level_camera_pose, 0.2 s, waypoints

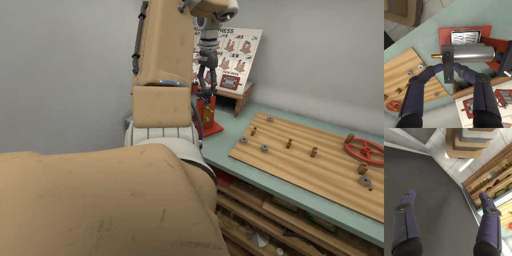R 348 180 -249, 0 100 0, -17 0 99, 126, tips 0 -74 146, 0 74 147. L 57 270 617, 1 100 0, -50 1 87, 16, tips 0 17 145, 0 -15 145. Base. Head 80 36. Camera 478, 0 59 81, 100 0 0
R587545188500600500483500599126t500500500i500500500 L514568404501600500450501587016t500500500i500500500 B500500500 E500500

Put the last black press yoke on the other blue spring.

L514569404501600500450501587002t500486494i500521490
